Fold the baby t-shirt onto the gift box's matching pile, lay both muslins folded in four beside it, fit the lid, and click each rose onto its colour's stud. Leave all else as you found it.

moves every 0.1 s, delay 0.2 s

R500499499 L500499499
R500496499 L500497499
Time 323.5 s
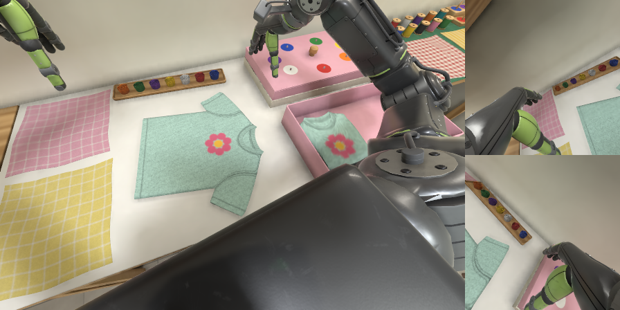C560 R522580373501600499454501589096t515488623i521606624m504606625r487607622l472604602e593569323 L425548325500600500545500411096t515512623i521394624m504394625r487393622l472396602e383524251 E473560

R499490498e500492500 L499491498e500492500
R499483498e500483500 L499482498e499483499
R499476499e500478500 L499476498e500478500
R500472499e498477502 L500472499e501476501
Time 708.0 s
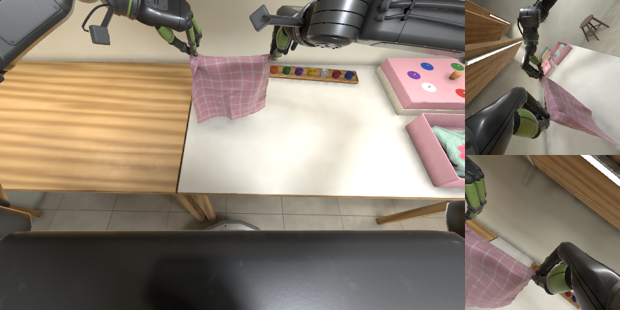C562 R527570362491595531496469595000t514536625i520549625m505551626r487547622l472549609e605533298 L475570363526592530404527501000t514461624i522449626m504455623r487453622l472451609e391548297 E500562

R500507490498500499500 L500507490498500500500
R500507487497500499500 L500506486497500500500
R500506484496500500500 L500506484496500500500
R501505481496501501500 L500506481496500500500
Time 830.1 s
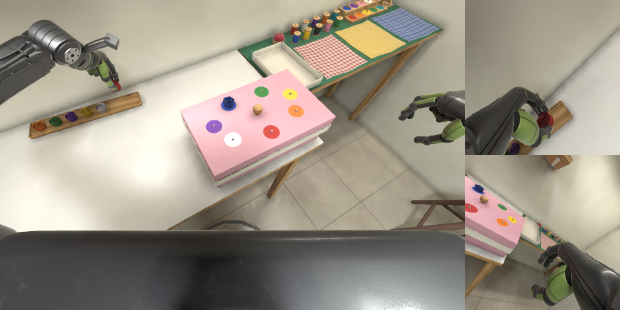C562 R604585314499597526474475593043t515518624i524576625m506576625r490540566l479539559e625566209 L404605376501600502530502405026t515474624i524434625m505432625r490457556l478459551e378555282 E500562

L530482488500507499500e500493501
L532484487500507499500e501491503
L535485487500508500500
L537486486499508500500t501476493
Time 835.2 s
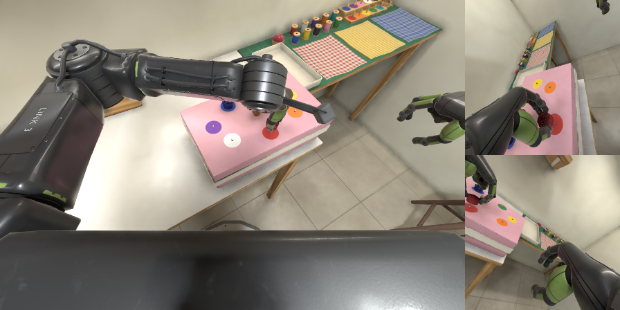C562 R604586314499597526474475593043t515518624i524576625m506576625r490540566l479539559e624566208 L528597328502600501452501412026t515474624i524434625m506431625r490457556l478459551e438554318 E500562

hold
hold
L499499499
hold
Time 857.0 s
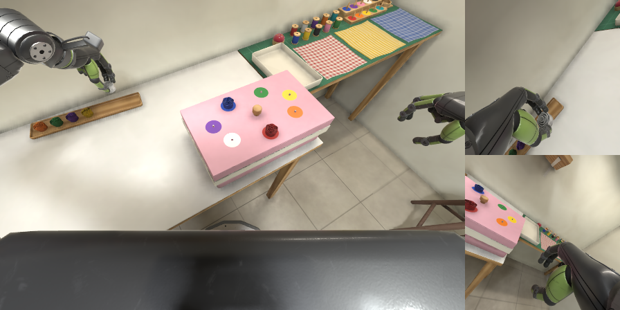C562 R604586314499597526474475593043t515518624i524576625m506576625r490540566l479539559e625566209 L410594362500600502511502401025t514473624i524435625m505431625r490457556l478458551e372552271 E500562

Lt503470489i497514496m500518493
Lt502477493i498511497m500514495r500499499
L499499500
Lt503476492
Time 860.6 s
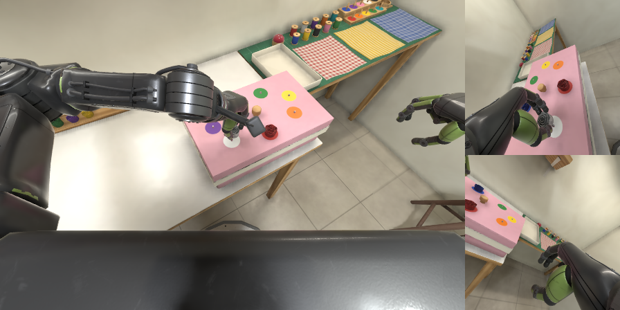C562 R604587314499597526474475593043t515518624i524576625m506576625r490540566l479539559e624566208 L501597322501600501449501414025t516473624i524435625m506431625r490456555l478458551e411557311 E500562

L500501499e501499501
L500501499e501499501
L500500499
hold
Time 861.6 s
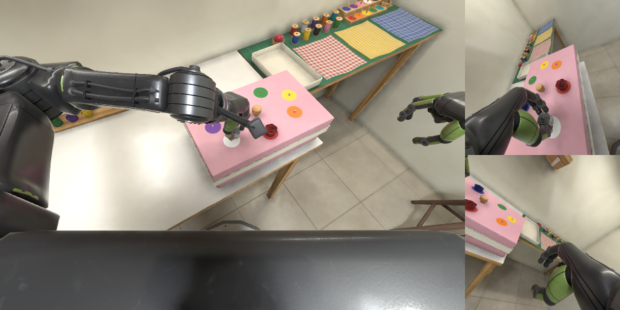C562 R604586314499597526474475593043t515518624i524576625m506576625r490540566l479539559e624566208 L502598322501600500448501414026t516473624i524435625m506431625r490456556l478458551e412556311 E500562

hold
hold
hold
L496502499
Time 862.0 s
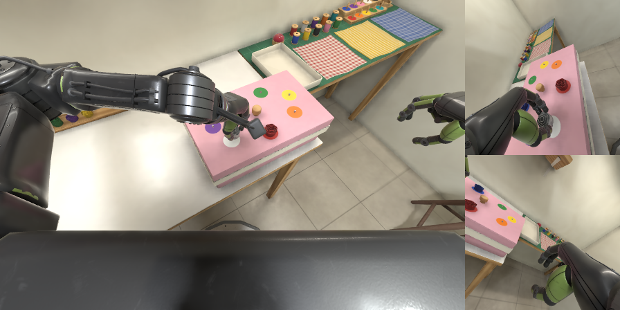C562 R604586314499597526474475593043t515518624i524576625m506576625r490540566l479539559e624566208 L502598322501600500448501414026t515474624i524435625m506431625r490456556l478458551e411556311 E500562

L494505498
L494506497
L496506498
L498506499
L499505500
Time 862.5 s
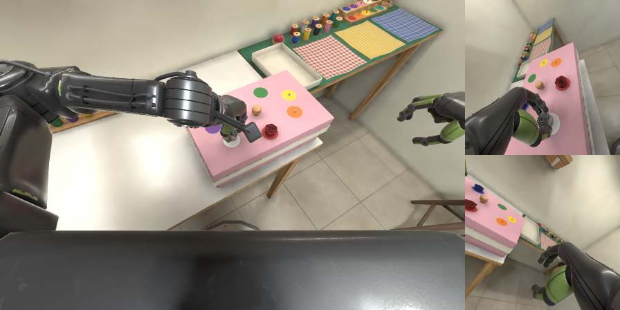C562 R604586314499597526474475593043t515518624i524576625m506576625r490540566l479539559e624566208 L500600321501600501448501414026t515474624i524435625m506431625r490456555l478458551e410557310 E500562

hold
hold
hold
L499501499
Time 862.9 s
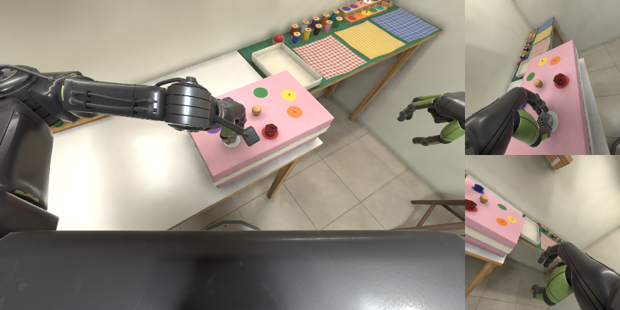C562 R604586314499597526474475593043t515518624i524576625m506576625r490540566l479539559e624566208 L500602321501600500448501414026t515474624i524435625m506431625r490456555l478458551e409559310 E500562

L500503500
L501505500
L500505500
L499505500
L499506500t502472491i497513496m500515495
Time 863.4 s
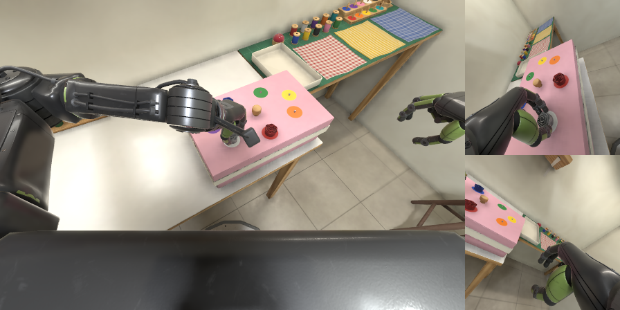C562 R604586314499597526474475593043t515518624i524576625m506576625r490540566l479539559e624566208 L500603321501600500448501414026t515474624i524435625m506431625r490456555l478458551e410559310 E500562

L499505500500500500500t503469488i497515495m500516494
Lt503465486i497516494m500518493
hold
hold
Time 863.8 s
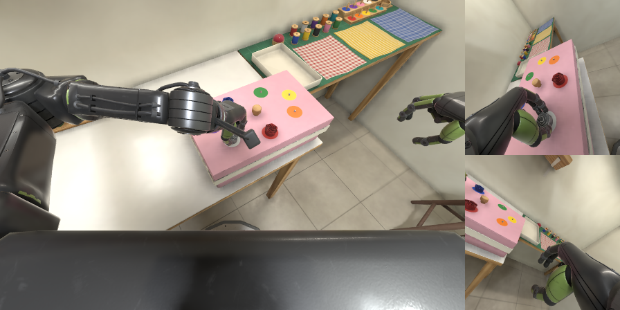C562 R604586314499596526474474593043t515518624i524576625m506576625r490540566l479539559e624566209 L501604321501600501448502414025t515474624i523435625m506432625r490456555l478458551e410560310 E500562

L498505500t504466486i498516495
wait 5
L499500501
L499501500
L499500500
L499498500t503469489i497515495m500516494
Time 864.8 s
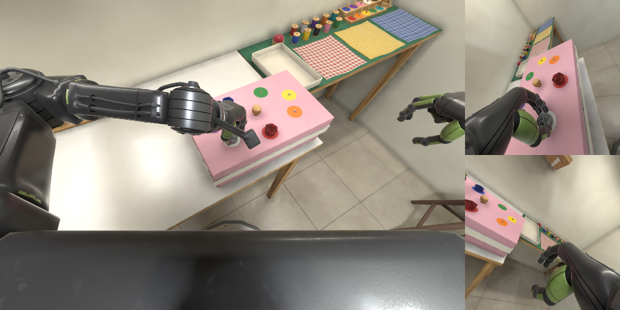C562 R604586314499597526474475593043t515518624i524576625m506576625r490540566l479539559e624566209 L501604321501600501448502414025t515473624i524435625m506431625r490456555l478458551e410560310 E500562

L499498500t503466487i497517494m500518493
Lt502473491i497513496m500515495
Lt502475492i498511496m500513495
Lt503472490i497513495m500515494
Lt502475492i498512496m500513495
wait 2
L501499498
L502499498t502481495i498509498m500510497
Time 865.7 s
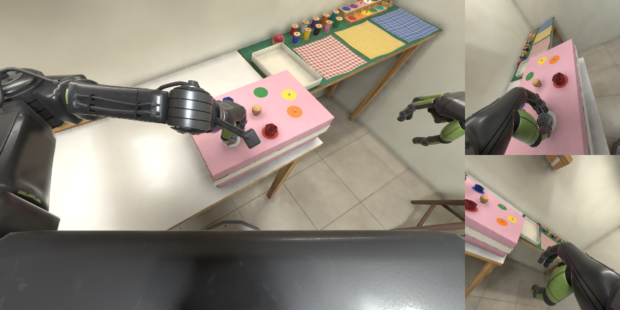C562 R604586314499597526474475593043t515518624i524576625m506576625r490540566l479539559e624566208 L500604321501600501448501414026t515474624i524435625m506431625r490456555l478458551e410560310 E500562

Lt500493499i499503499m500504499
L500499499t500501500i500499500m500499500
Lt500503500i500497500m500497500
Lt500504500i500495500m500495500
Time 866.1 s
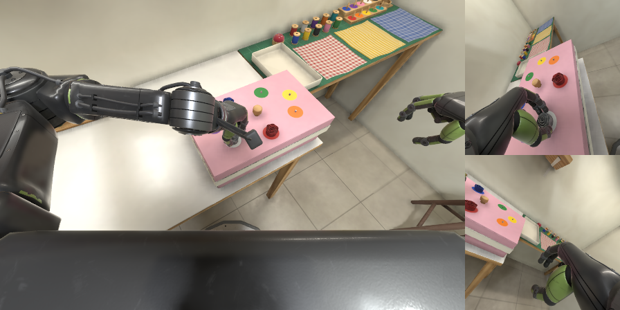C562 R604586314499597526474475593043t515518624i524576625m506576625r490540566l479539559e624566208 L501604321501600501448501414027t515475624i524435625m506431625r490456555l478458551e411560310 E500562

Lt500505500i500493500m500495500r500502504l501502503
Lt500503500i500495500m500498500r500503506l501503504
Lm500501500r500502507l500501503
Ll500500502
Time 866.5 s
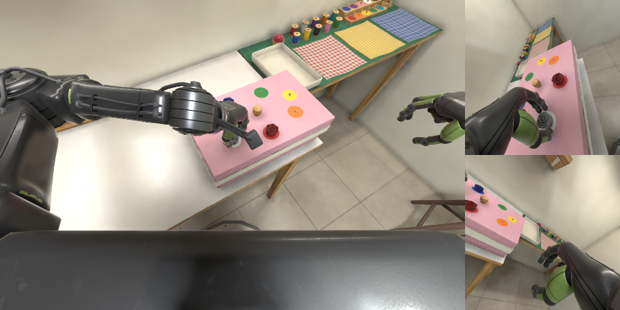C562 R604586314499597526474475593043t515518624i524576625m506576625r490540566l479539559e624566208 L501604321501600501448501414038t515480624i524428625m506425625r490458558l478459553e411560310 E500562

Lr500500504l500500502
Lt500499500r500500502
Lr500500502l500500502
hold
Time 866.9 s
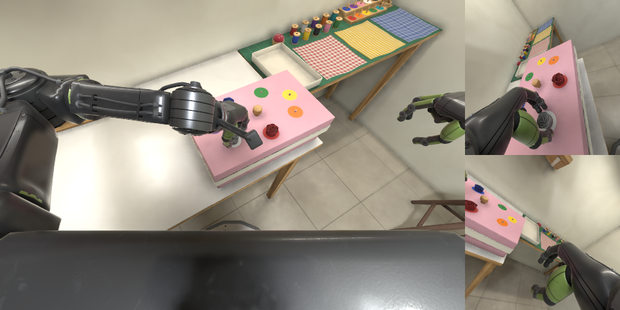C562 R604586314499597526474475593043t515518624i524576625m506576625r490540566l479539559e624566208 L501604321501600501448501414039t515480624i524427625m506427625r490459564l478460556e411560310 E500562

Ll500500502
hold
L499498500l501500501
L499497500
L499497500l501501501
L499497499
L500496499
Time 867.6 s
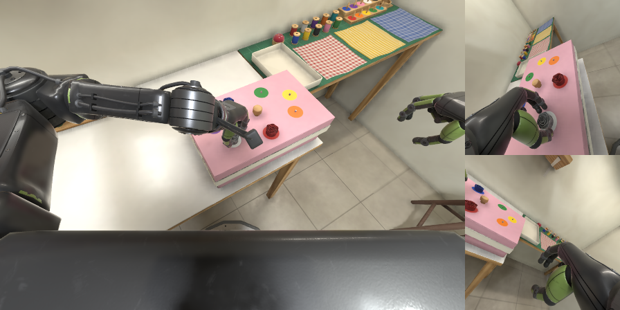C562 R604586314499597526474475593043t515518624i524576625m506576625r490540566l479539559e624566208 L501603321501600501448501414038t515479624i524427625m506427625r490459566l479460559e411560310 E500562

L500495499
L500495499
L499495499
L499495500
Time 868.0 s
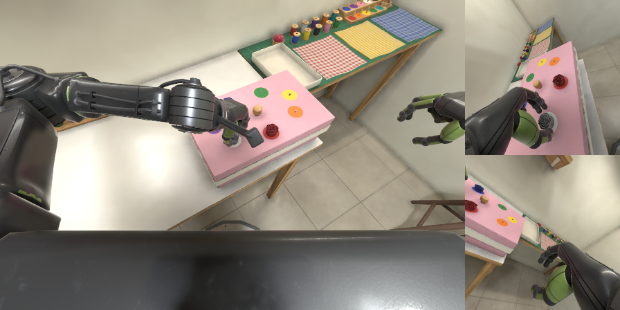C562 R604586314499597526474475593043t515518624i524576625m506576625r490540566l479539559e624566208 L502602321501600501448501414038t515479624i524427625m506427625r490459566l479461560e411559311 E500562

L499494500
L499493500
L499493499
L498493499
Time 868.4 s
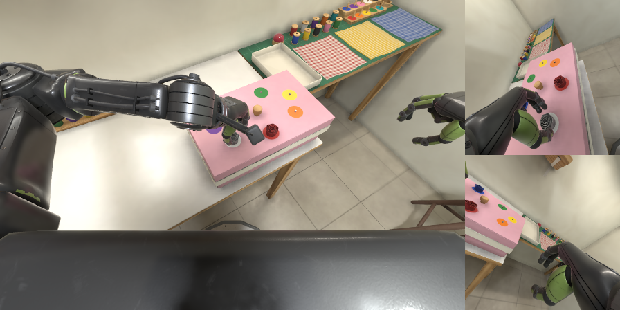C562 R604586314499597526474475593043t515518624i524576625m506576625r490540566l479539559e624566208 L502600321501600501448501414038t515479624i524427625m506427625r490459566l479461560e411558311 E500562

L498492500
L497491501500499500500
L496491501500498500500
L495491501500498500500
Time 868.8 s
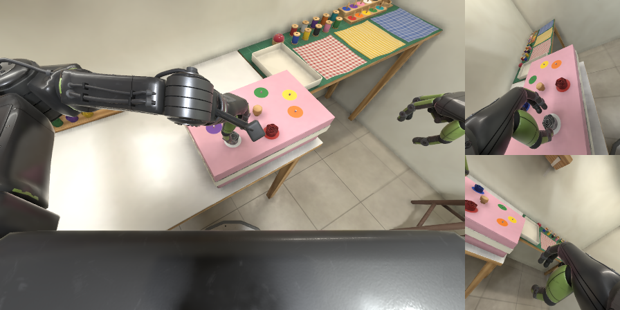C562 R604586314499597526474475593043t515518624i524576625m506576625r490540566l479539559e624566208 L501597321501600501448501414038t515479624i524427625m506427625r490459566l479461560e411556311 E500562

L493491502500498500500
L491492502500497500500
L488492503500497500500
L485492505500498500500
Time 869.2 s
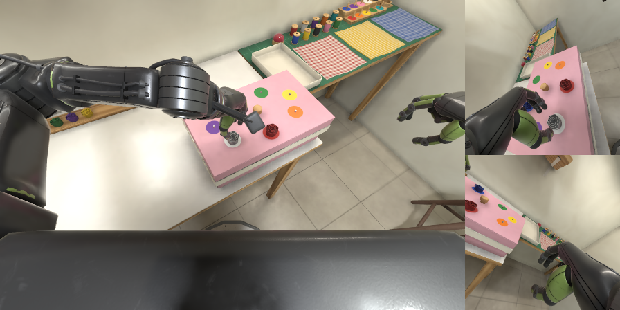C562 R604586314499597526474475593043t515518624i524576625m506576625r490540566l479539559e624566208 L499593321501600501451501413038t515479624i524427625m506427625r490459566l479461560e410554311 E500562

L480492506500498500500
L476493507500497499500e478493487
L472494509500494499500
L468495511500491500500
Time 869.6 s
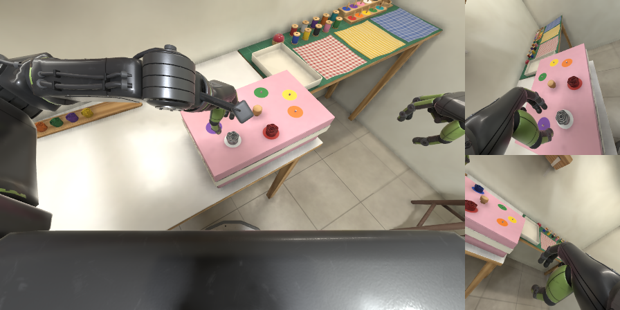C562 R604586314499597526474475593043t515518624i524576625m506576625r490540566l479539559e624566208 L493590323501600501454501411038t515479624i524427625m506427625r490459566l479461560e404553308 E500562

L464496512500490500500
L460497513500490500500
L456499515500490500500
L454500516500490500500
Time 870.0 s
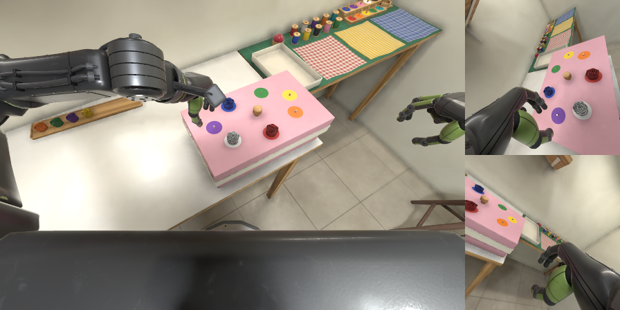C562 R604586314499597526474475593043t515518624i524576625m506576625r490540566l479539559e624566208 L480589328502600501465502406038t515479624i524427625m506427625r490459566l479461560e394551301 E500562

L451501517500490500500
L454502516500491500500
L470501510
L489500503500498501500
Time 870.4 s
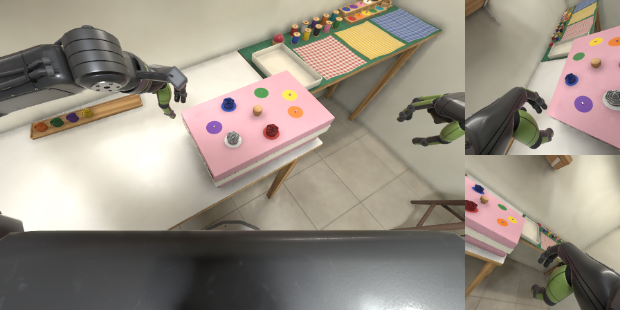C562 R604586314499597526474475593043t515518624i524576625m506576625r490540566l479539559e624566208 L461589335502600501479502402038t515479624i524427625m506427625r490459566l479461560e382551288 E500562

hold
hold
hold
hold
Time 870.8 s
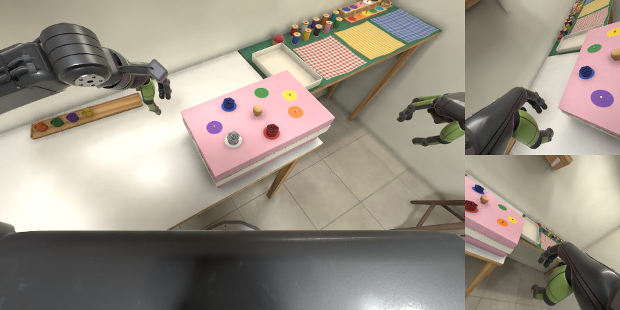C562 R604586314499597526474475593043t515518624i524576625m506576625r490540566l479539559e625566208 L454589338501600501484501401038t515479624i524427625m506427625r490459566l479461560e378552283 E500562

L478502507500496500500
L456505515500492500500e483497473
L447507518500489499500e483497470
L447508518500489499500e487498474
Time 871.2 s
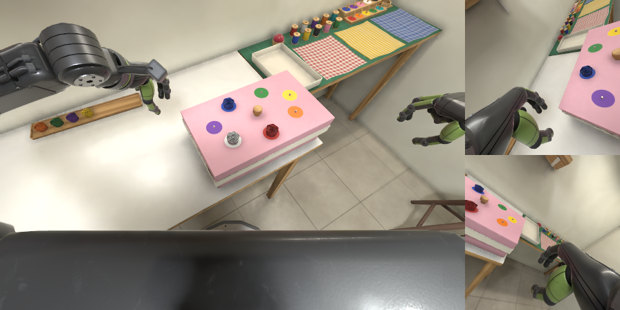C562 R604586314499597526474475593043t515518624i524576625m506576625r490540566l479539559e624566208 L453589338501600501484501401038t515479624i524427625m506427625r490459566l479461560e377552282 E500562

L448510518500489500500
L449510518501489500500
L451511517501489500500
L452513516500489501500
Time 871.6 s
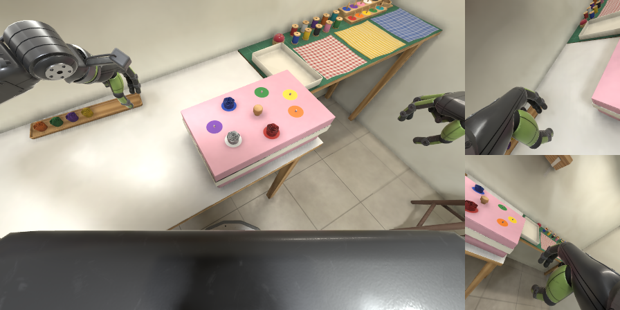C562 R604586314499597526474475593043t515518624i524576625m506576625r490540566l479539559e625566209 L429593348501600501502501400038t515479624i524427625m506427625r490459566l479461560e371550270 E500562

L452514517500489501500
L454514516500490500500
L456514516500491500500
L457515515501492501500
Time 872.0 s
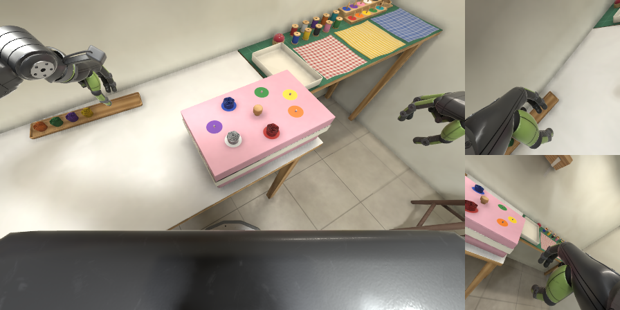C562 R604586314499597526474475593043t515518624i524576625m506576625r490540566l479539559e625566209 L408598355501600501518501402038t515479624i524427625m506427625r490459566l479461560e369551266 E500562

L460515514501493501500
L462515513500493500500
L465514513500493500500
L468514511501493501500e503502508
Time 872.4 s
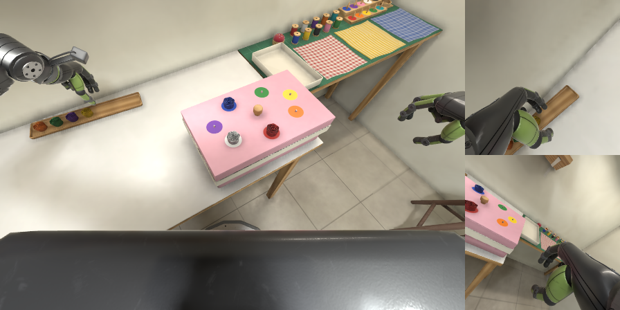C562 R604586314499597526474475593043t515518624i524576625m506576625r490540566l479539559e625566209 L389605362501600501530501405038t515479624i524427625m506427625r490459566l479461560e370553265 E500562

L470513510501493501500e503501508
L473513510501493500500
L478512508500495500500
L481511506500496501500
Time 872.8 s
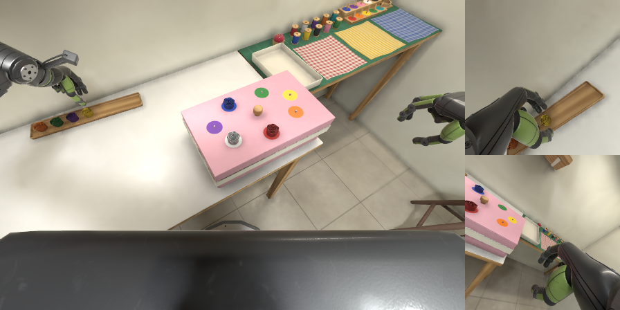C562 R604586314499597526474475593043t515518624i524576625m506576625r490540566l479539559e625566208 L375612367501600501540501408038t515479624i524427625m506427625r490459566l479461560e371554268 E500562

L485510505501497501500
L487509504
L491508503500499500500
L494506502
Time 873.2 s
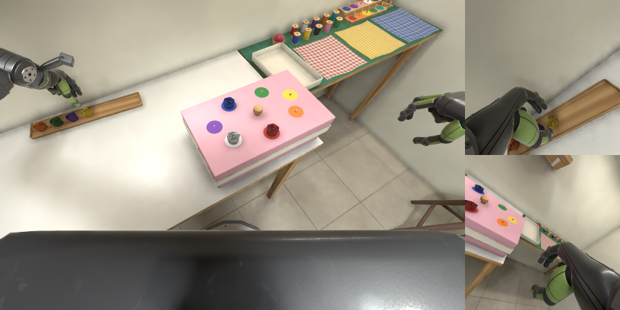C562 R604586314499597526474475593043t515518624i524576625m506576625r490540566l479539559e625566208 L366617370500600501546501411038t515479624i524427625m506427625r490459566l479461560e373556272 E500562

L495505502
L496505501500499500500
L498504500
L499503500
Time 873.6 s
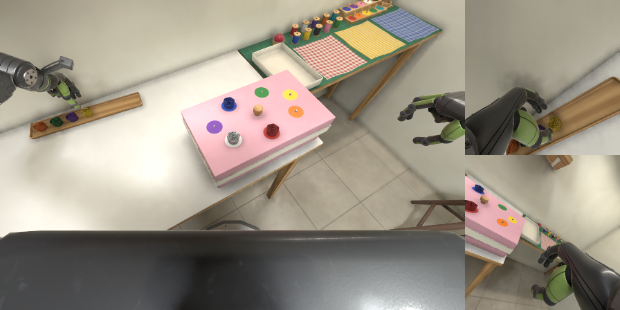C562 R604586314499597526474475593043t515518624i524576625m506576625r490540566l479539559e625566208 L363620372501600501546501411038t515479624i524427625m506427625r490459566l479461560e374558274 E500562

L499503500
L499503500
L499502500501499500500
L500502500
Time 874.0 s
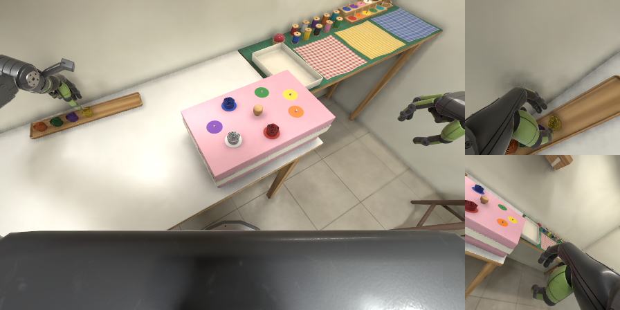C562 R604586314499597526474475593043t515518624i524576625m506576625r490540566l479539559e625566208 L362622372501600501547501412038t515479624i524427625m506427625r490459566l479461560e374558274 E500562

hold
L500500500
hold
hold
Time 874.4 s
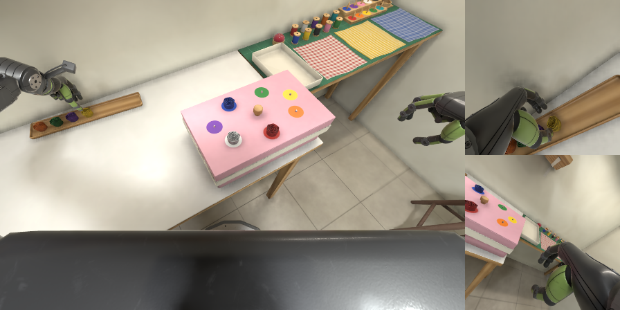C562 R604586314499597526474475593043t515518624i524576625m506576625r490540566l479539559e625566208 L362624372501600502548501412038t515479624i524427625m506427625r490459566l479461560e374559274 E500562

L500499499
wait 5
L501499500
hold
hold
L500503499t500499500i500501500m500501500
L500507498
L500511498
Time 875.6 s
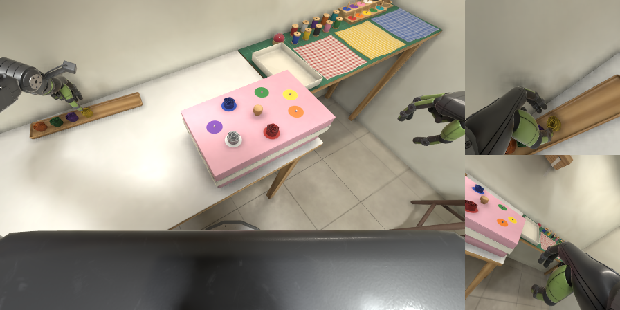C562 R604586314499597526474475593043t515518624i524576625m506576625r490540566l479539559e625566208 L362624372501600502548501412038t515479624i524427625m506427625r490459566l479461560e374559274 E500562

L500513499
L501514499
L501512500
L500510500
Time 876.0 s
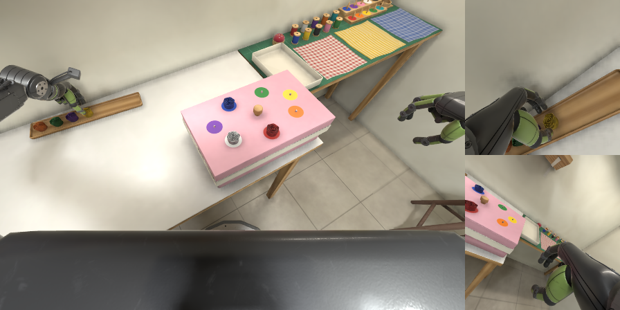C562 R604586314499597526474475593043t515518624i524576625m506576625r490540566l479539559e625566208 L362629372501600502548501412036t515479624i524428625m506428625r490459566l479461560e375561275 E500562

L500507499
L500503499
hold
hold
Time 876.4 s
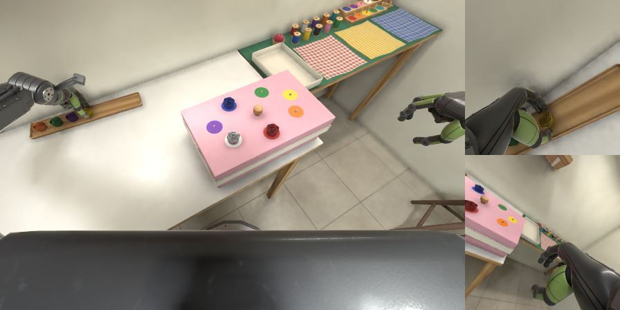C562 R604586314499597526474475593043t515518624i524576625m506576625r490540566l479539559e625566208 L362633371501600502548501412036t515479624i524428625m506428625r490459566l479461560e376563275 E500562

Lt500495500i500505500m500505500
hold
Lt500495500i500505500m500505500
Lt500499500i500501500m500501500
Lt501486496i499506498m500507497r500500499l500500499
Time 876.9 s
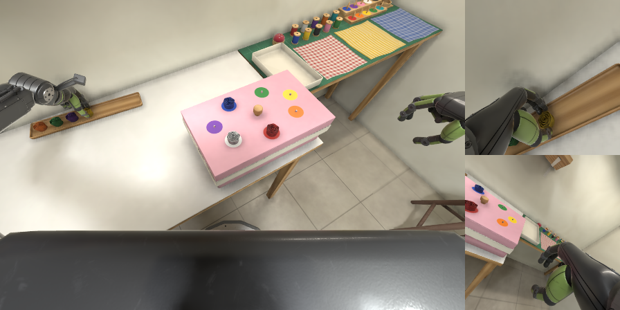C562 R604586314499597526474475593043t515518624i524576625m506576625r490540566l479539559e625566208 L362633372501600502548501412031t515476625i524431625m506430626r490459566l479461560e376563276 E500562

Lt502473491i498512496m500513494r500500497l500500497
Lt504464486i498517495m499517493l501500497
Li498516495r500500497
Lm499517493r500500497l501499498
Li497516495l501500498
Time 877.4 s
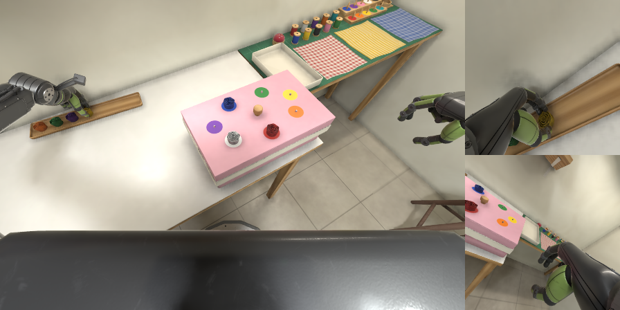C562 R604586314499597526474475593043t515518624i524576625m506576625r490540566l479539559e625566208 L362633372501600502548501412027t515474624i524433625m506432625r490459563l479461557e376563276 E500562

Lr500500497l500500498
Ll500500498
Lr500499497l500500498
hold
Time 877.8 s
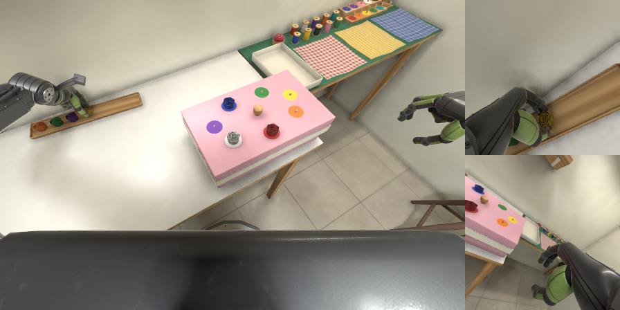C562 R604586314499597526474475593043t515518624i524576625m506576625r490540566l479539559e625566208 L362633372501600502548501412026t515474624i524433625m506432625r490460560l479461555e376563276 E500562

Lt503467487r500499498l500499498
hold
hold
Lr499499499l500499499
L500498500
